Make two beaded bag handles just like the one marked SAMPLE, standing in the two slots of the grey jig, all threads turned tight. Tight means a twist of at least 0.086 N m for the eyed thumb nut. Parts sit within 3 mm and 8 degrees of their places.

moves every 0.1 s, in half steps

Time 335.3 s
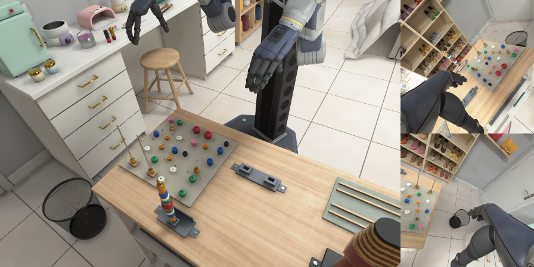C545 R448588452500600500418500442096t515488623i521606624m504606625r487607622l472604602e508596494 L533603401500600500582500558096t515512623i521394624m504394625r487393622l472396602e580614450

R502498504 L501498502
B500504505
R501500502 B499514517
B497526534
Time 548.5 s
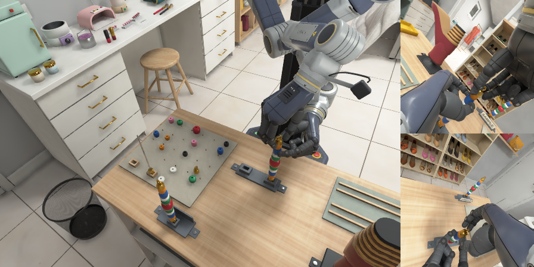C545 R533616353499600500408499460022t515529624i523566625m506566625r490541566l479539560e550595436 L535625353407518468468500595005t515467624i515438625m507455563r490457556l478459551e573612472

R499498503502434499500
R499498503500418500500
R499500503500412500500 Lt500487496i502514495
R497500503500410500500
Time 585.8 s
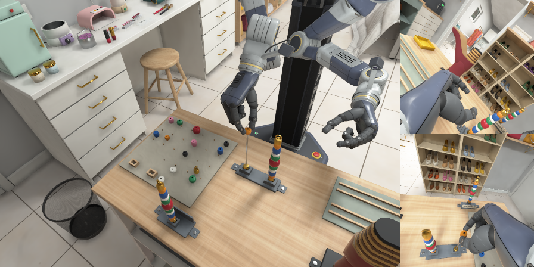C545 R516616365520593468415500448005t516533625i516560626m507544567r490541560l479541554e544619455 L568620356407518468468500595021t516479625i515428625m507456574r490460566l478461560e581619470

hold
hold
hold
R501516502
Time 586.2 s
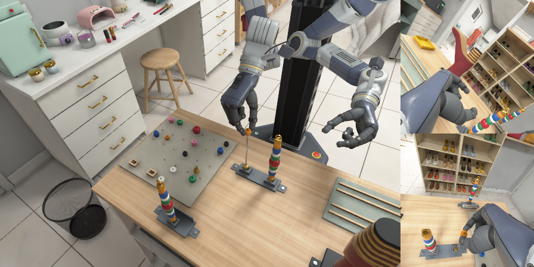C545 R516617365520593468415500448005t516533625i516560626m507544567r490541560l479541554e544619455 L568620356407518468468500595021t516479625i515428625m507456574r490460566l478461560e581619470

R501536502
R499554503
R499568503
R501578502
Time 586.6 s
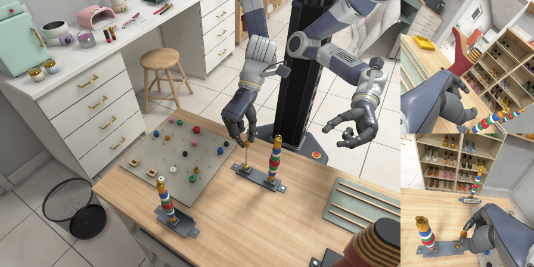C545 R516631365520593468415500448005t516533625i516560626m507544567r490541560l479541554e543623461 L568620356407518468468500595021t516479625i515428625m507456574r490460566l478461560e581619470

R501578502
R499576503
R499570503
R501552502
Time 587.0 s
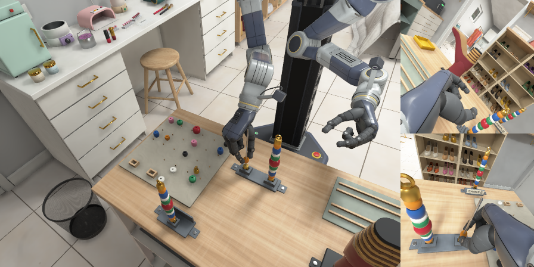C545 R516648365520593468415500448005t516533625i516560626m507544567r490541560l479541554e541627468 L568620356407518468468500595021t516479625i515428625m507456574r490460566l478461560e581619470

R501534502t501504499i501496499m500500501
R501516502t500501500i500499500m500500501
Rt500499500i500501500m500500499
Rt500498500i499502500m500500499
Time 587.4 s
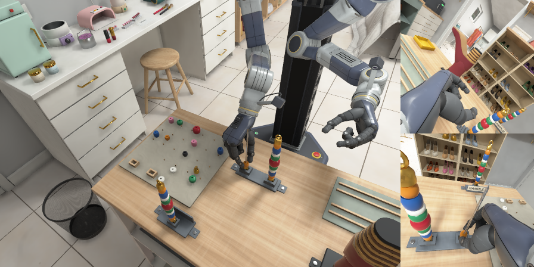C545 R516651365520593468415500448006t515531625i516561626m507544567r490541560l479541554e541628470 L568620356407518468468500595021t516479625i515428625m507456574r490460566l478461560e581619470

Rt500497500i499503500
Rt500496500i499504500
Rt500494499i500508499m500499503r500500502l500500502
Ri500506499m500499505r500499503l500500503
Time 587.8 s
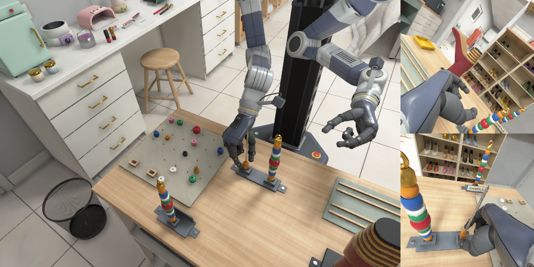C545 R516651365520593468415500448014t515526624i515567626m507544569r490541561l479541555e541628470 L568620356407518468468500595021t516479625i515428625m507456574r490460566l478461560e581619470

Rt500497500m499500505r500498503
Rt500499500i500501500m499499503r500499503
Rm500500502l500500501
Ri500499500m500500502
Rr500501502l500499501
hold
Rl500499501
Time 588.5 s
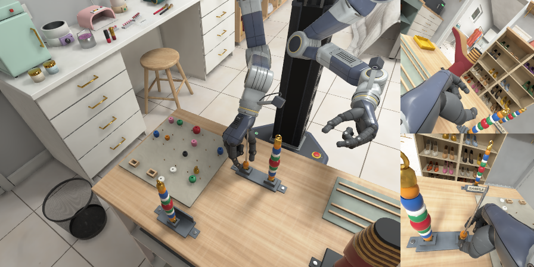C545 R516651365520593468415500448016t515525624i515569625m506543574r490540566l478540558e541628470 L568620356407518468468500595021t516479625i515428625m507456574r490460566l478461560e581619470

R498498505
R489490522l501500501
R479482539500502500500t500498500i500502500l501500501
R470478549500510500500
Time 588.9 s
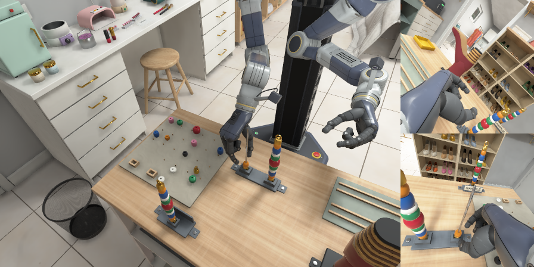C545 R513649369519593468414500448017t515524624i515569625m506543574r490541566l479539559e540629473 L568620356407518468468500595021t516479625i515428625m507456574r490460566l478461560e581619470

R466480550500520500500
R470486543500530500500e507504512
R473490535500534500500e512500504
R476492531501536502500
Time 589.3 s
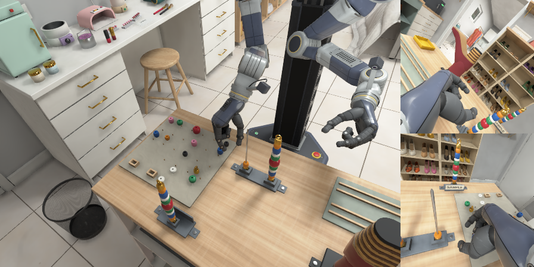C545 R506645378513592464406500467019t515523624i516571625m506543574r490541567l479539560e541631476 L568620356407518468468500595021t516479625i515428625m507456574r490460566l478461560e581619470

R477494529503536501500
R476496527502536499500
R478504526500532500500
R486520519500520500500
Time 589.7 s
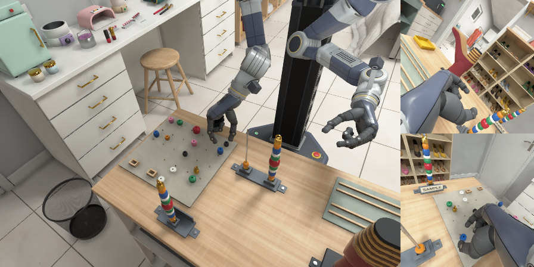C545 R500645384502593462400500493019t515523624i516571625m506543574r490541567l479539560e542630476 L568620356407518468468500595021t516479625i515428625m507456574r490460566l478461560e581619470

R495534509500508500500
R499524503
hold
hold
hold
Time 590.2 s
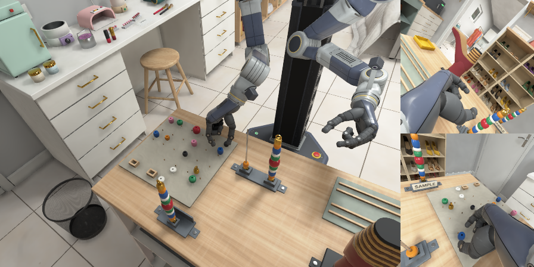C545 R499650385501593463400500497019t515523624i516571625m506543574r490541567l479539560e541631478 L568620356407518468468500595021t516479625i515428625m507456574r490460566l478461560e581619470

R503498501500502500500
R500508500
R497524497
R495532498
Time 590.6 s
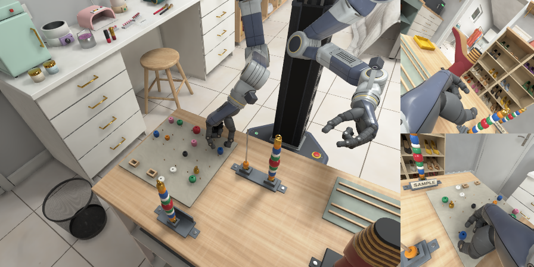C545 R498653384501593463400500498019t515523624i516571625m506543574r490541567l479539560e541631478 L568620356407518468468500595021t516479625i515428625m507456574r490460566l478461560e581619470

R496532500
R498522501
R501508502
hold
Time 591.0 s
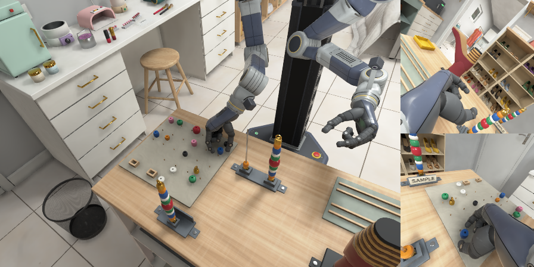C545 R498657384501593463400500498019t515523624i516571625m506543574r490541567l479539560e540631479 L568620356407518468468500595021t516479625i515428625m507456574r490460566l478461560e581619470

R501500502
Rt500505500i499495500
hold
Ri500495500
Rt500504500i501494500
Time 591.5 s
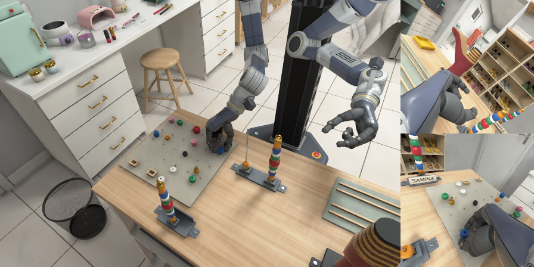C545 R498658384501593463400500498012t515528624i515566626m506543574r490541567l479539560e540632479 L568620356407518468468500595021t516479625i515428625m507456574r490460566l478461560e581619470

Ri501494500
Rt500504500i500494500
Rt500504500i500494500
Rt500503499i500496498r500500499
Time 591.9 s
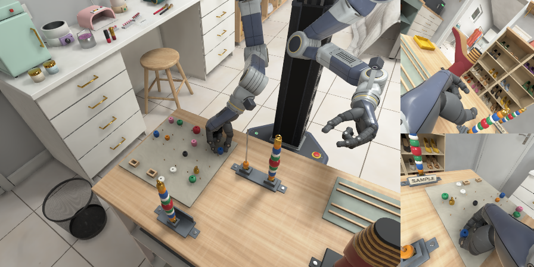C545 R498657384501593463400500498007t515530625i515561626m506543574r490541566l479539560e540632479 L568620356407518468468500595021t516479625i515428625m507456574r490460566l478461560e581619470

Rt500506498i501493497m500500497r500500497l500500497
Rt500507498
Rt501509498i501493498m500500497r500500497
Rm500500497r500500497l501500498
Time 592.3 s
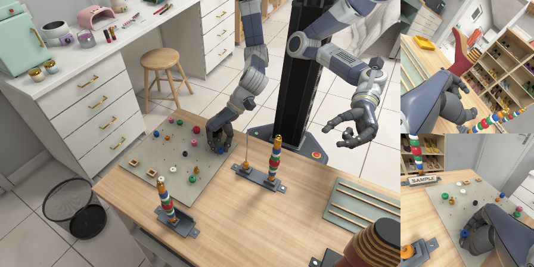C545 R498658384501593463400500498007t515530624i516560625m506544571r490540563l479539557e540632479 L568620356407518468468500595021t516479625i515428625m507456574r490460566l478461560e581619470

Rm500500497r500500497l501501498
hold
Ri501492498m500500497r500500497l500500498
R501486502
R501466502m500500497r500501498l500501498
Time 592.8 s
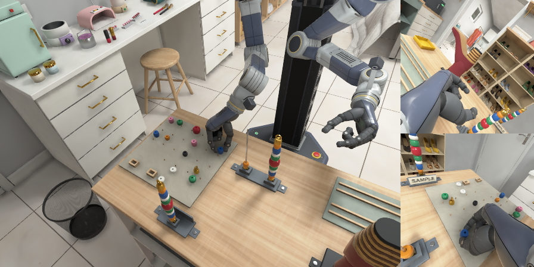C545 R498656384501593463400500498007t515530624i515560626m506544567r490540559l479540554e540631479 L568620356407518468468500595021t516479625i515428625m507456574r490460566l478461560e581619470

R504440498500496500500
R509418494500490500500
R516408487500482500500m500501499r499501499
R522410480500474500500
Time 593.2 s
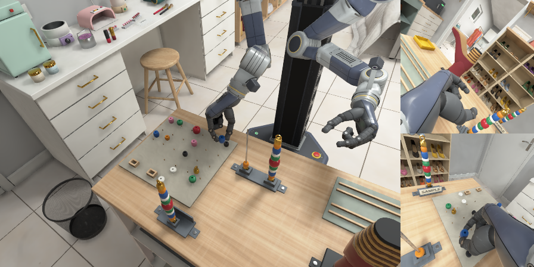C545 R500640383504593463401500490007t515530624i515560626m506544565r490541558l479541553e542629473 L568620356407518468468500595021t516479625i515428625m507456574r490460566l478461560e581619470

R528414473500468500500
R530418473500466500500
R530418473500464500500
R530418473500464500500
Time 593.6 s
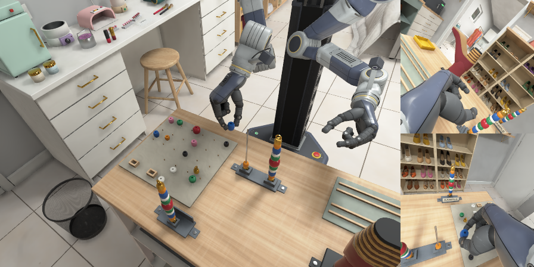C545 R507621376513593465406500465007t515530624i515560626m507545565r490542558l479541552e543624462 L568620356407518468468500595021t516479625i515428625m507456574r490460566l478461560e581619470

R532430468500470500500e509464449
R534450460500478500500e512466456
R532474461498486501500
R524494464
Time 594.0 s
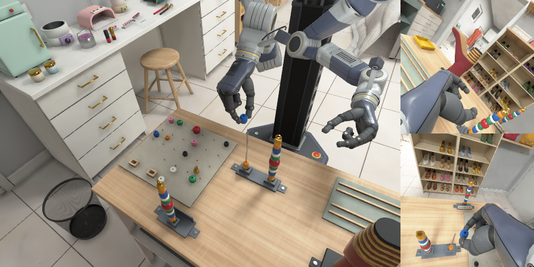C545 R514610368519593468414500448007t515530624i515560626m507545565r490542558l479541552e545617453 L568620356407518468468500595021t516479625i515428625m507456574r490460566l478461560e581619470

R517502474499498498500
hold
hold
hold
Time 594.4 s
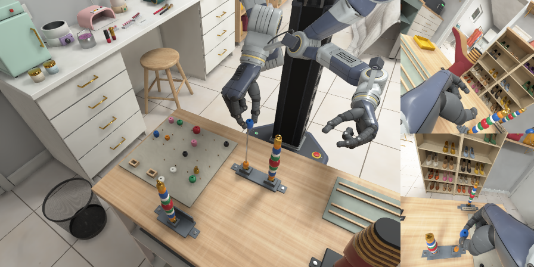C545 R516611365520593468415500448007t515530624i515560626m507545565r490542558l479541552e545615451 L568620356407518468468500595021t516479625i515428625m507456574r490460566l478461560e581619470

R499502503
R496506502
R496508502
R499508503
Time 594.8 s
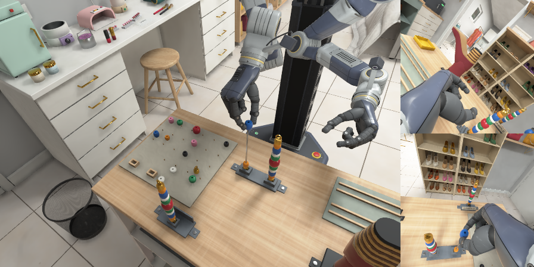C545 R516612365520593468415500448007t515530624i515560626m507545565r490542558l479541552e545616452 L568620356407518468468500595021t516479625i515428625m507456574r490460566l478461560e581619470

R501510502
R501510502
R500514504
R500520504
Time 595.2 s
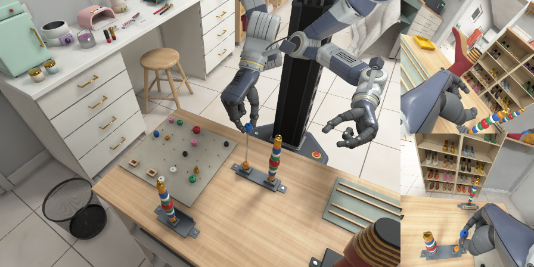C545 R516615365520593468415500448007t515530624i515560626m507545565r490542558l479541552e545617453 L568620356407518468468500595021t516479625i515428625m507456574r490460566l478461560e581619470

R501520502
R501518502
hold
R501502502
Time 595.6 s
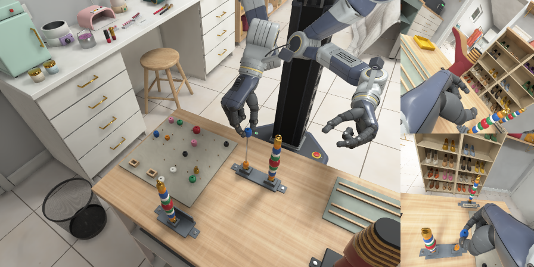C545 R516619365520593468415500448007t515530624i515560626m507545565r490542558l479541552e545619455 L568620356407518468468500595021t516479625i515428625m507456574r490460566l478461560e581619470

hold
hold
R499512503
R499528503
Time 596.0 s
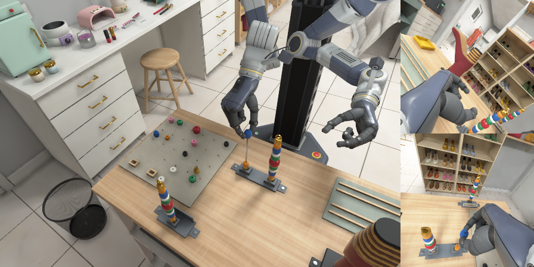C545 R516621365520593468415500448007t515530624i515560626m507545565r490542558l479541552e544620456 L568620356407518468468500595021t516479625i515428625m507456574r490460566l478461560e581619470

R501546502
R501558502
R501566502
R501568502
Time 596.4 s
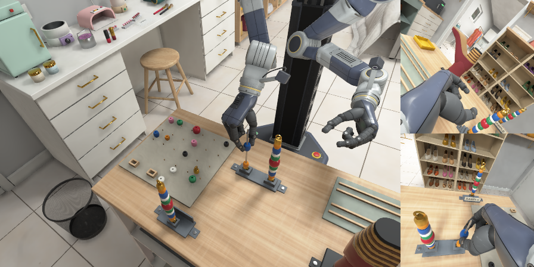C545 R516634365520593468415500448007t515530624i515560626m507545565r490542558l479541552e543624462 L568620356407518468468500595021t516479625i515428625m507456574r490460566l478461560e581619470

R501566502
R501558502
R501542502
R501528502t500506499i501494499
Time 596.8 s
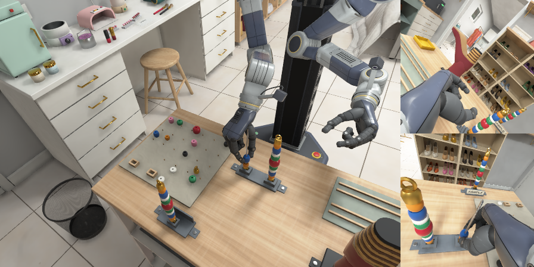C545 R516646365520593468415500448007t515530624i515560626m507545565r490542558l479541552e542627467 L568620356407518468468500595021t516479625i515428625m507456574r490460566l478461560e581619470

R500514504t500502500i500498500
Rt500499500i500501500
R501498502t500498500i500502500
Rt500497499i499503499
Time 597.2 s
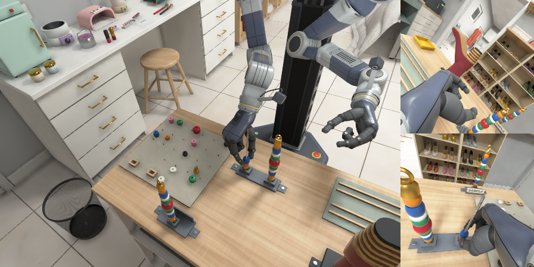C545 R516647365520593468415500448010t515528625i515562626m507545565r490542558l479541552e541627468 L568620356407518468468500595021t516479625i515428625m507456574r490460566l478461560e581619470

Rt500496500i499504500
Rt501494500i500508500m500500502r500500502l500498502
Rt500496500i500506500m500499507l501498503
Rt500498500r500499506l501498503
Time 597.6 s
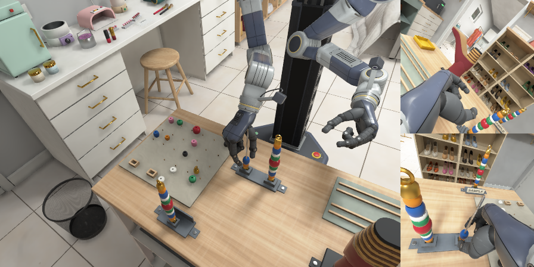C545 R516647365520593468415500448019t515523624i515570626m507544569r490542560l479539555e541627468 L568620356407518468468500595021t516479625i515428625m507456574r490460566l478461560e581619470

Rm500501504l501498503
Rm500500502r500499505l500500502
Rm500500502r500500502l500500502
Rm500499503r500500502
Rl500500502
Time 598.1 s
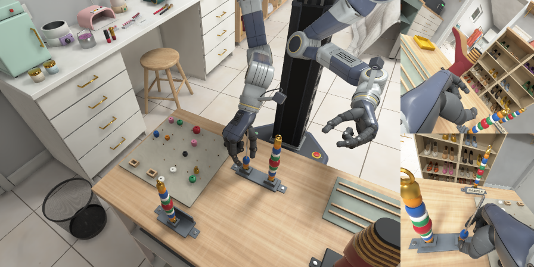C545 R516647365520593468415500448019t515523624i515570626m507544574r490541566l479538558e541627468 L568620356407518468468500595021t516479625i515428625m507456574r490460566l478461560e581619470

hold
hold
Rt500497501i500505501
Rt500486502i499517502
Rt500475501i500526500
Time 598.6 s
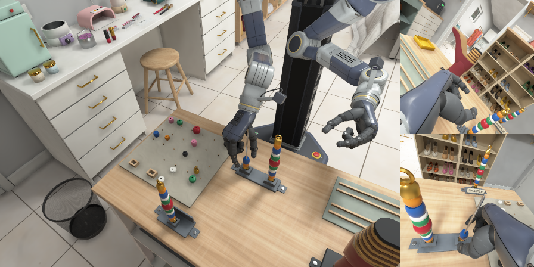C545 R516647365520593468415500448034t515514626i514582628m507543574r490541566l478539559e541627468 L568620356407518468468500595021t516479625i515428625m507456574r490460566l478461560e581619470

Rt500473499i500525498
Rt500478496i501518496
Rt500488497
hold
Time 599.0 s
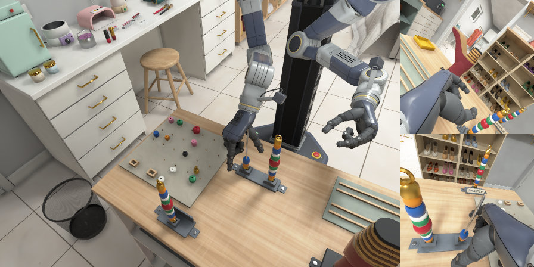C545 R516647365520593468415500448071t515488623i515605624m507543574r490541566l478539559e541627468 L568620356407518468468500595021t516479625i515428625m507456574r490460566l478461560e581619470

hold
hold
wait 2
R496494510t500503501i499493502
R490490519t500511502i499483499
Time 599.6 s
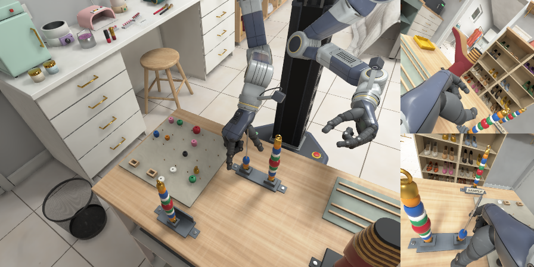C545 R515646366520593468415500448068t515489623i515601625m507543574r490541566l478539559e541628469 L568620356407518468468500595021t516479625i515428625m507456574r490460566l478461560e581619470

R482486529t500511501i500483496
R473486535t500512500i500487491
R463488530501504502500t500509496i501488484
R453492521503506501500t500510491i501489488
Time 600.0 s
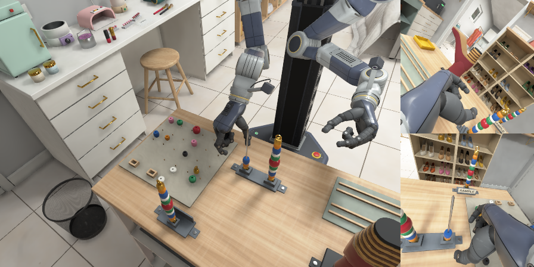C545 R508644372518593468414500449041t515505623i515578611m507543574r490541566l478539559e540629472 L568620356407518468468500595021t516479625i515428625m507456574r490460566l478461560e581619470

R445496509503508501500t501512483i502490493
R440500501503508501500t501510486i501498499
R439502499503508503500t501511491i501497500
R439502499503510503500t499500501i500498499e495486472
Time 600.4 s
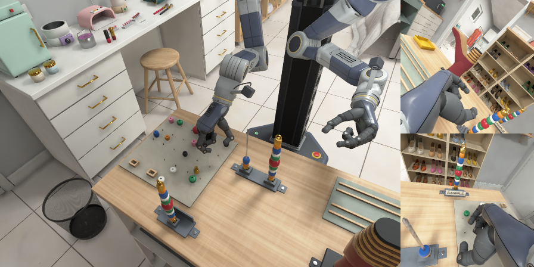C545 R494644372515594470411500455024t516519607i517573608m507543574r490541566l478539559e537628468 L568620356407518468468500595021t516479625i515428625m507456574r490460566l478461560e581619470

R439502499503510501500t500502500i501494498m500500497r500500497l501501498
R438500497503510501500t500502499i499500500m499500500r500499500l501501500
R438502497503510503500t500503497i500499500m500500499r500500499
R438502497503510503500t501502499i500502501m500500501r500500501
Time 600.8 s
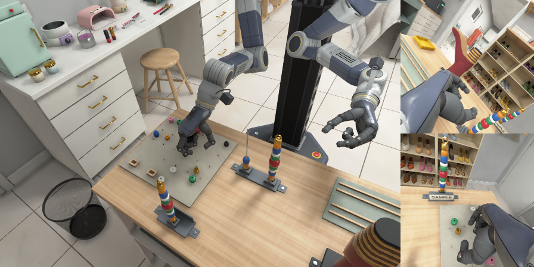C545 R480645371512595471408500462021t516521606i517570607m506543573r490540565l479539559e535625462 L568620356407518468468500595021t516479625i515428625m507456574r490460566l478461560e581619470

R439500499503510501500t500501499i500499500
R441502498503510501500t501502500i500501500m500500501
R439504499503510503500
R441506498503510503500t500501500
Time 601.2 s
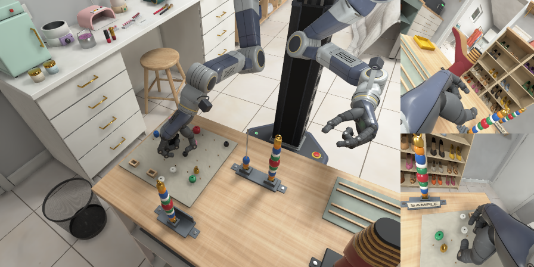C545 R466646370509596473405500469020t517523606i517571607m506543574r490540566l479540559e530621455 L568620356407518468468500595021t516479625i515428625m507456574r490460566l478461560e581619470

R456516498
R474526500501504502500
R488526503
R498518501
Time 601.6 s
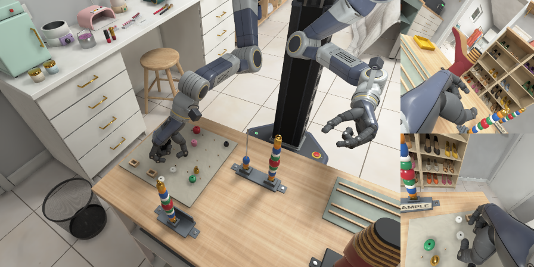C545 R461651370508596474404500471019t517523606i517571607m506543574r490540566l479540559e527619454 L568620356407518468468500595021t516479625i515428625m507456574r490460566l478461560e581619470

R501510502
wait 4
R503498501
R503496501
R503496501
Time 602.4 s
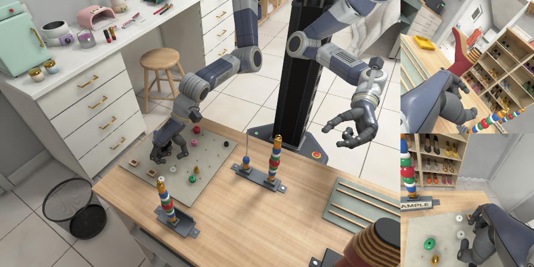C545 R461652370508596474404500471019t517523606i517571607m506543574r490540566l479540559e527620454 L568620356407518468468500595021t516479625i515428625m507456574r490460566l478461560e581619470

hold
hold
R500512496
R499524492
